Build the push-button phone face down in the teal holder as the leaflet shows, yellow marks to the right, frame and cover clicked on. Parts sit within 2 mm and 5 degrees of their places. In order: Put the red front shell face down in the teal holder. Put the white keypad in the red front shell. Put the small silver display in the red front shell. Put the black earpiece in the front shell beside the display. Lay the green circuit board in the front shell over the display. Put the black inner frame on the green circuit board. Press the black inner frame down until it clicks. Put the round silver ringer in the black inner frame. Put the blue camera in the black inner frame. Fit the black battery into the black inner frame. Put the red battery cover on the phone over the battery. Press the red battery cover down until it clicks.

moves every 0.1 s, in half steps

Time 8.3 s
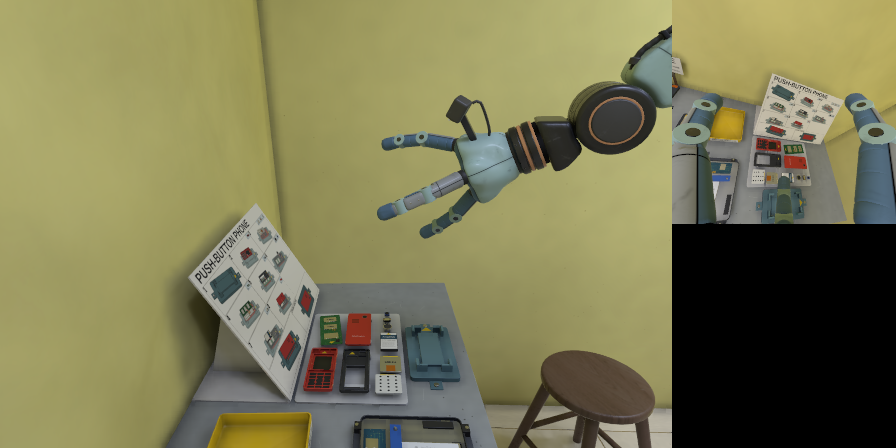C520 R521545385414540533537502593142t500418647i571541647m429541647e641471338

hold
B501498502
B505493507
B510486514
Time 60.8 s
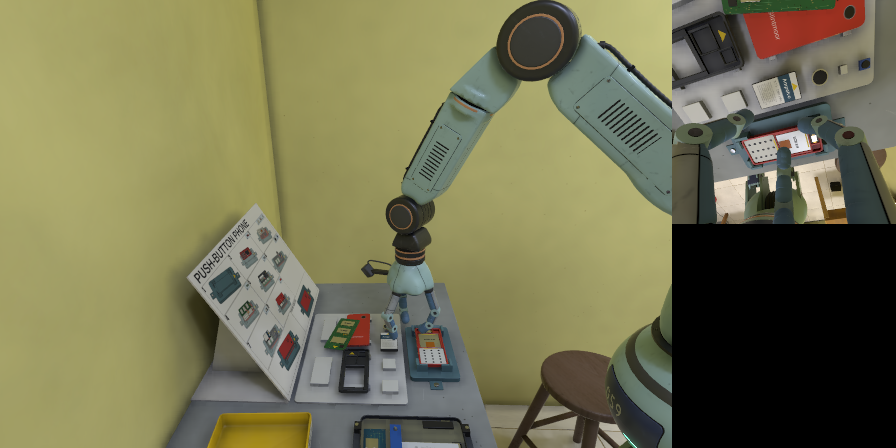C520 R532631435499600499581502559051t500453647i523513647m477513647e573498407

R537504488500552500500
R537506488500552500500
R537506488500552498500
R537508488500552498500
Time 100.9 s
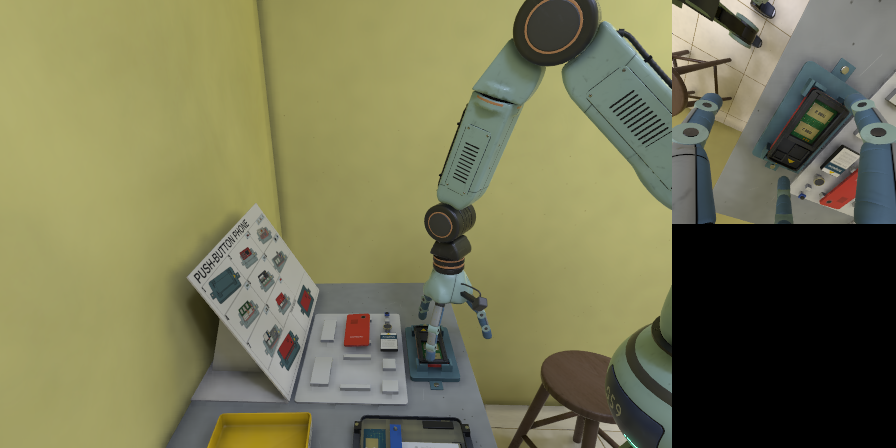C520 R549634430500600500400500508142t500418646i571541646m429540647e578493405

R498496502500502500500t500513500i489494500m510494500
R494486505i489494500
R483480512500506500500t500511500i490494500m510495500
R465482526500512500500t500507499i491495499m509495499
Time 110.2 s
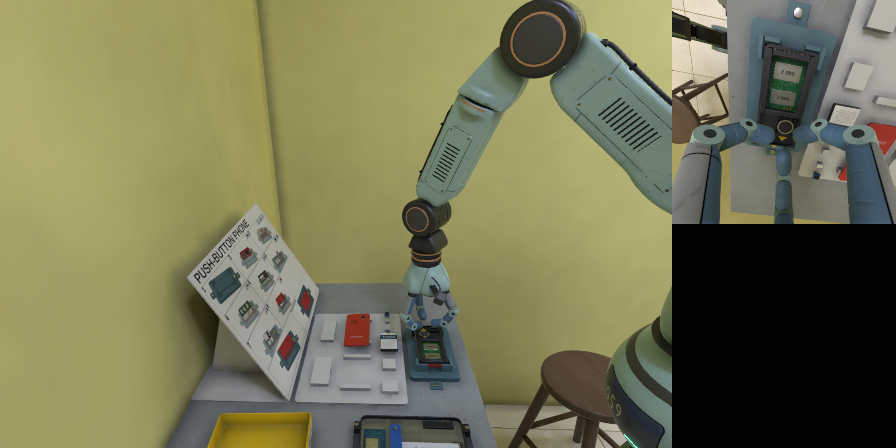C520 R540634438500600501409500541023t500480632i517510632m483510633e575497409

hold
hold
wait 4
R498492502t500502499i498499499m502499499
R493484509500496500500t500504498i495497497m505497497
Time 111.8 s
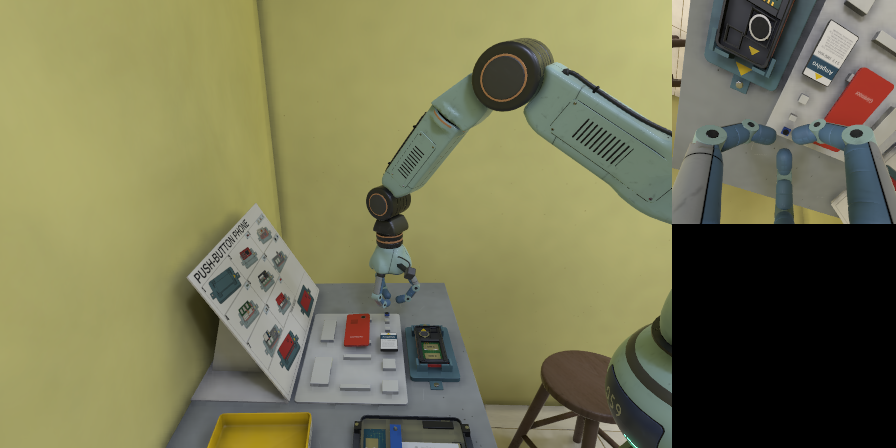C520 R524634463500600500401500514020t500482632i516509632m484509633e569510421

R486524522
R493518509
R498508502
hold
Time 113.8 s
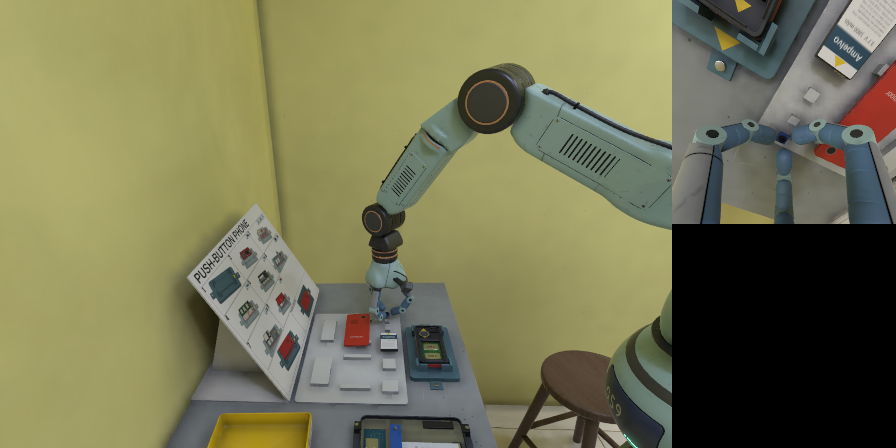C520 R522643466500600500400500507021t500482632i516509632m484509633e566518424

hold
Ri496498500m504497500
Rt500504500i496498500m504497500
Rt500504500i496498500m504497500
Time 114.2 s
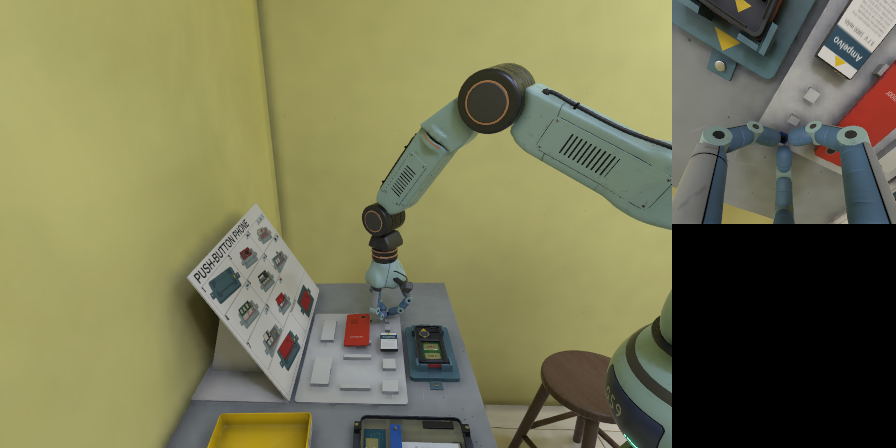C520 R522643466500600500400500507011t500487632i512507633m488507633e566518424

Rt500504500i496498500m504498500
Rt500500499i498499499m502499499
Rt500502497i496497496m505498496
Rt500503497i495497495m505497495
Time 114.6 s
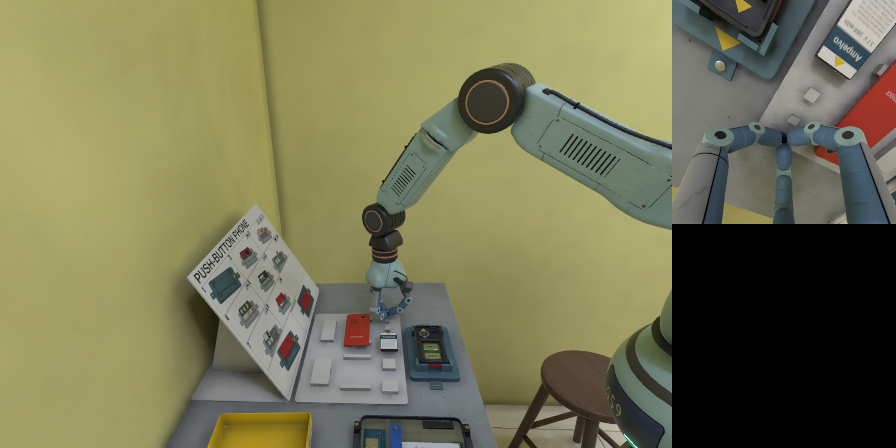C520 R522643466500600500400500507009t500488633i511506633m489506634e566518424

hold
Rt500503498
hold
hold
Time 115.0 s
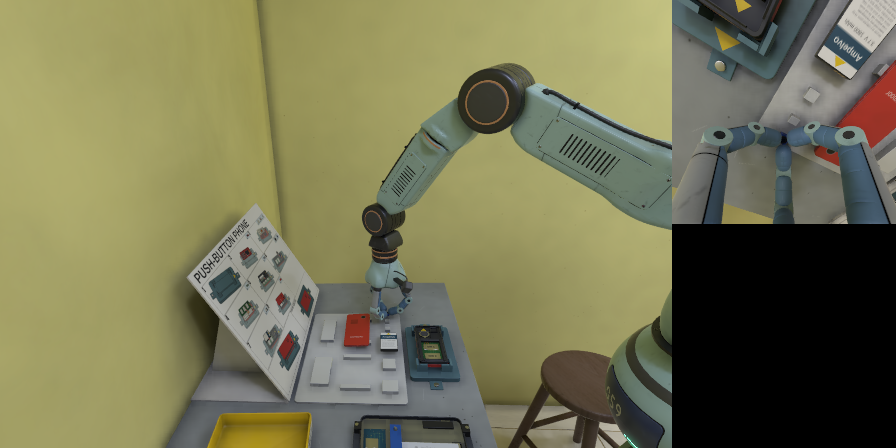C520 R522643466500600500400500507009t500488633i511506633m489506633e566518424

R500490500
R502480500
R507466495
R515456486
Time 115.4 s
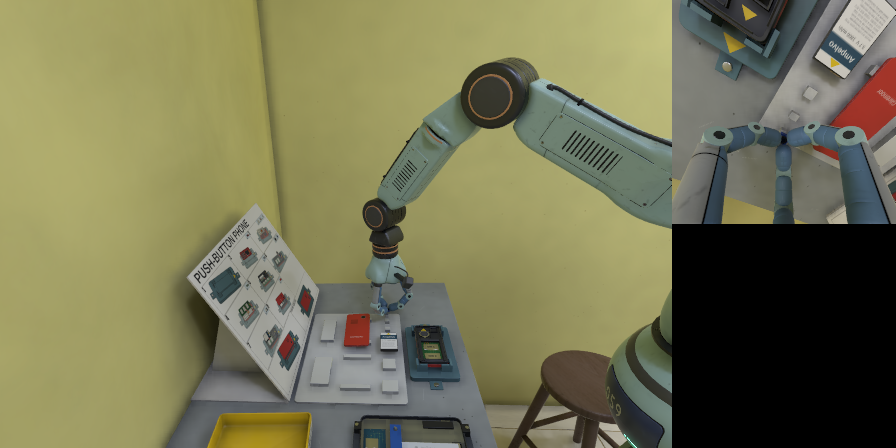C520 R523641465500600500400500507009t500488633i511506633m489506633e567515423

R533456468
R549464450
R560476441
R563490438
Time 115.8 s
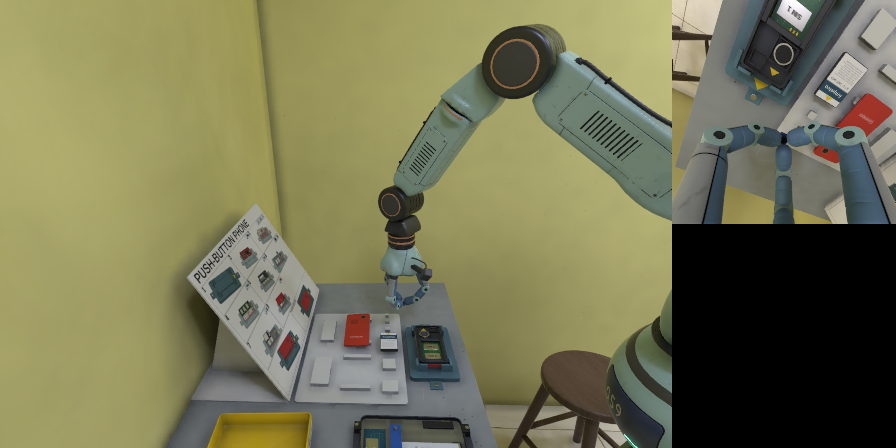C520 R532632456500600501400499507009t500488633i511506633m489506633e573503416

R562504441
R554514446
R541524457
R529528471
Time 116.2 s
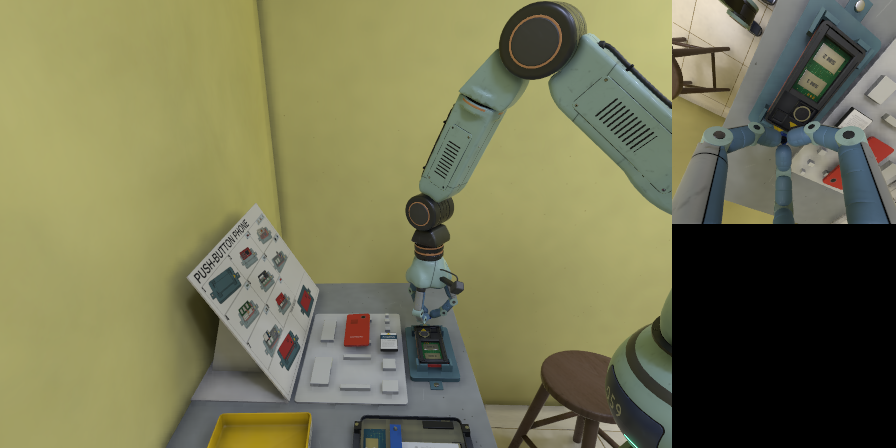C520 R544634444500600501400500507009t500488633i511506633m489506633e576498412

R515524486
R504518498
hold
hold
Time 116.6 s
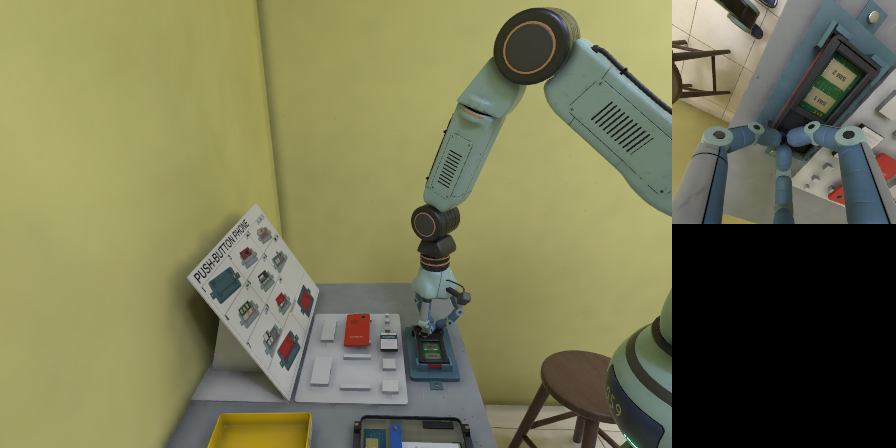C520 R546638442500600500400500507009t500488633i511506633m489506633e575499413

R500500500
R500500500500498500500
hold
hold
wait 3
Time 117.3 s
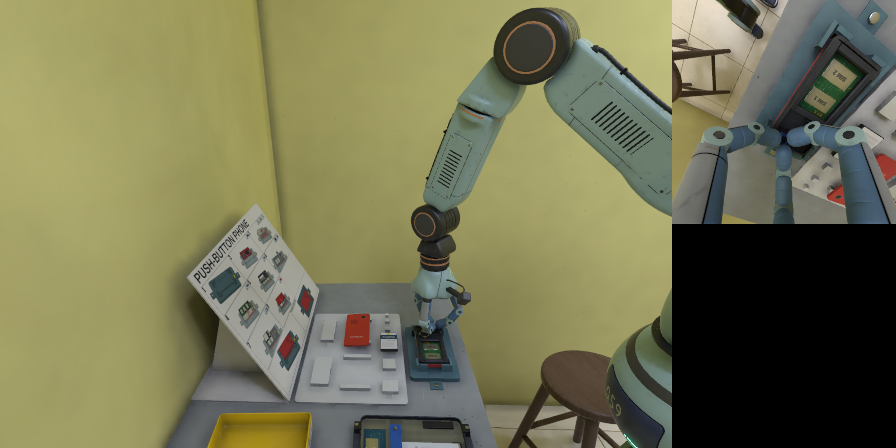C520 R546638442500600500400500506009t500488633i511506633m489506633e575499413

R500504500
R500506498
hold
hold
R500500500
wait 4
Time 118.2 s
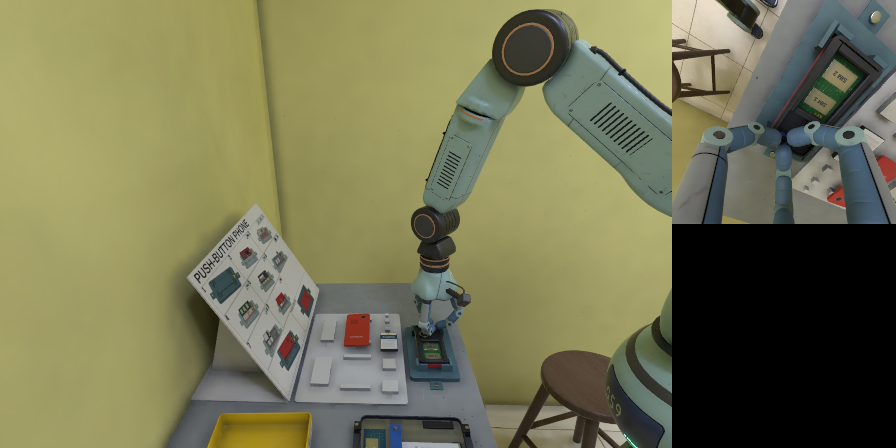C520 R545639442500600500400500506009t500488633i511506633m489506633e574500413

R500500500502502500500
hold
hold
Ri496498498m504498498
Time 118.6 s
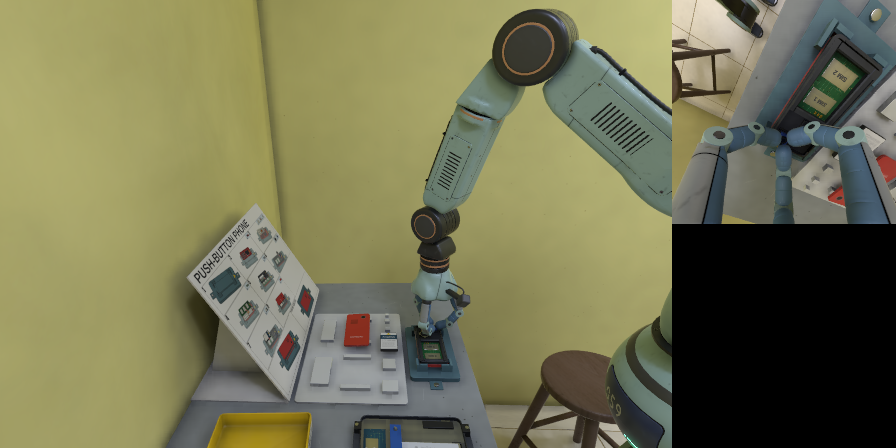C520 R545639442500600501400500507009t500488633i511506633m489506633e574500413

Rt500501499i499499499m501499499
Rt500499500i501501500m499501500
Rt500496500i503502500m497502500
hold
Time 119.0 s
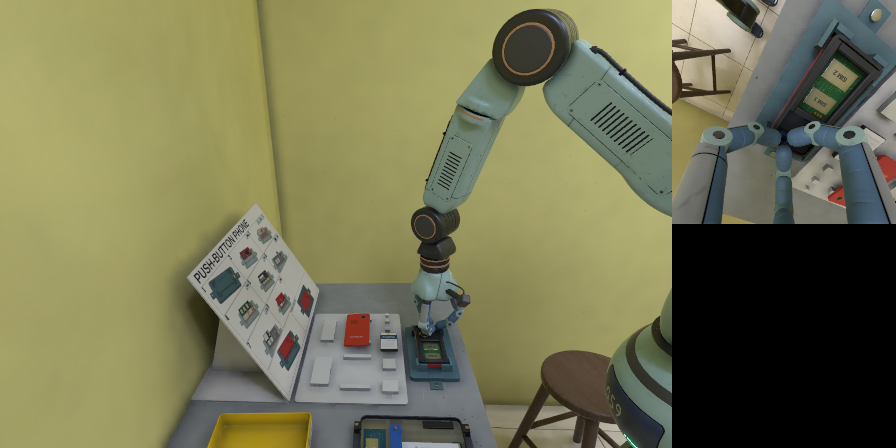C520 R545639442500600501400500507011t500487633i512507633m488507633e574500413

hold
hold
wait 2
R500496500
R500494500
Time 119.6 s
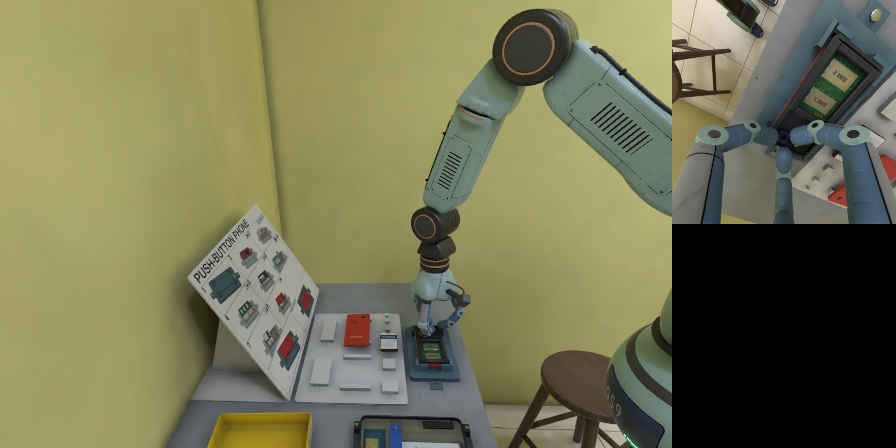C520 R545639442500600501400500507016t500484633i514508633m486508633e575499413

R500488500
R500482500
R500476500
R500474500
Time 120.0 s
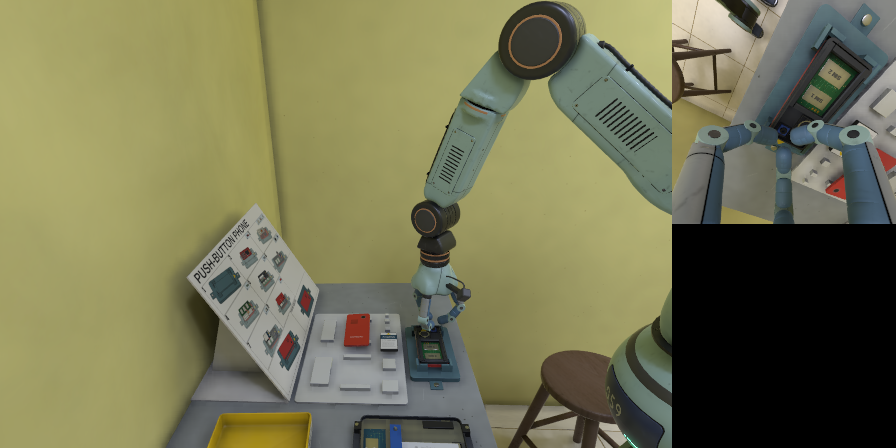C520 R545636442500600501400500507016t500484633i514508633m486508633e576497411

R500484500
hold
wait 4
Rt500497502i502501502m498502502
Rt500483511i514508511m486508511
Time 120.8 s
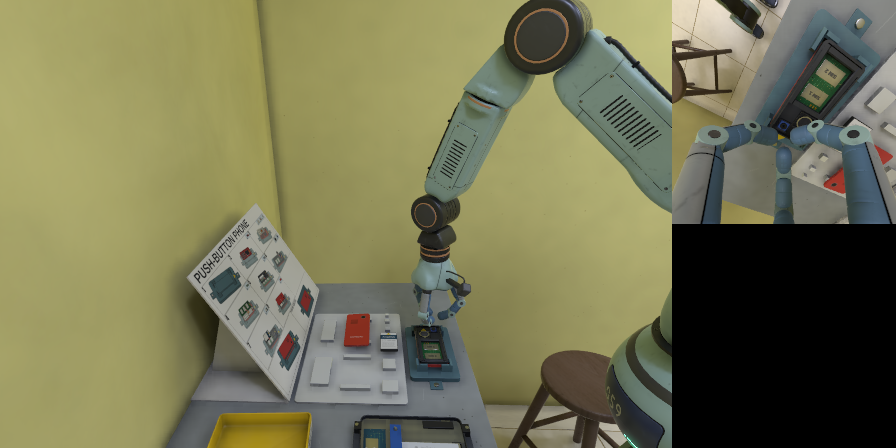C520 R545633442500600501400500507016t500484633i514508633m486508633e577496410

Rt500462517i535520517m465520517
Rt500444512i545526513m455526513
Rt500452504i541524504m459524504
Rt500469497i528516497m472516497
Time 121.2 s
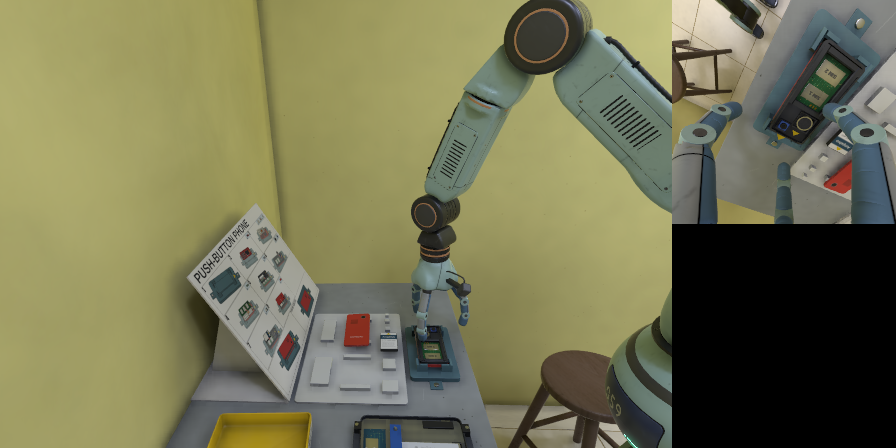C520 R545633442500600501400500507102t500439650i550529650m450529650e577496410

hold
hold
hold
R496492500t500513500i490495499m509495499
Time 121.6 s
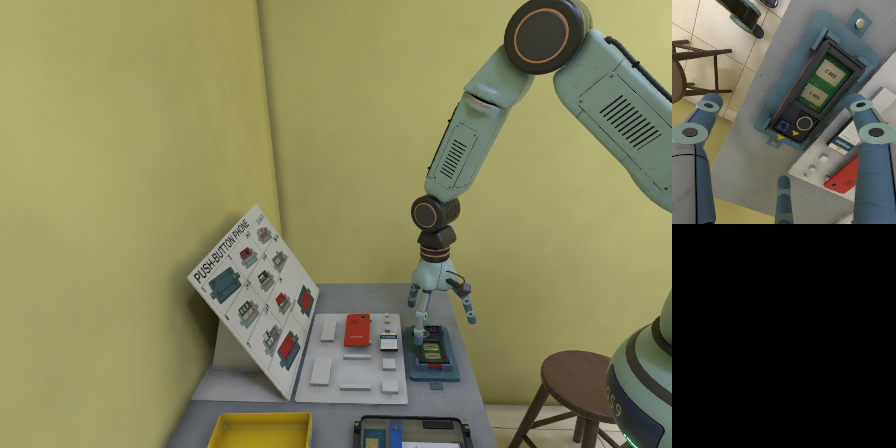C520 R545633442500600501400500507142t500418647i570540647m430540647e577496410

R490486499t500515500i490494500
R471486495i491495500m509495500
R451490492t500507500i491495500m509495500
R432498490t500504500i490494500m510494500
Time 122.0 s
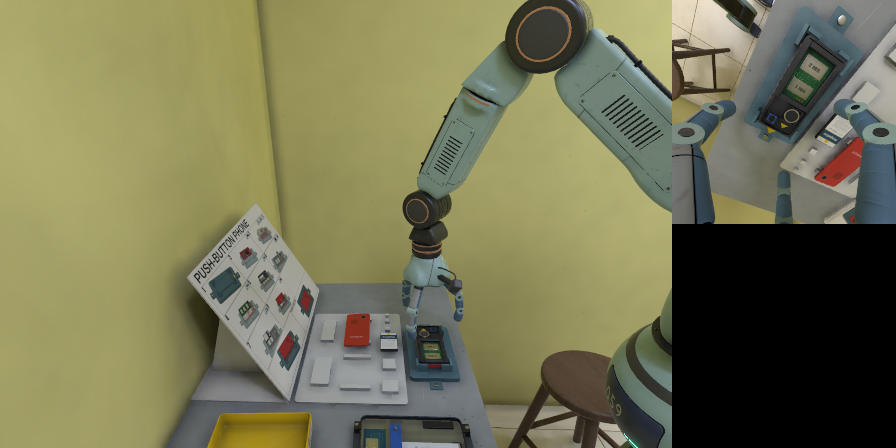C520 R540630441500600501400500507120t500433647i559534647m440534647e576496409

R418504487498502500500t500504500i491495500m510495500
R418510487t500505500i491495500m510495500
R422516489t500507500i490494500m510494500
R439520491t500508500i490494500m510494500
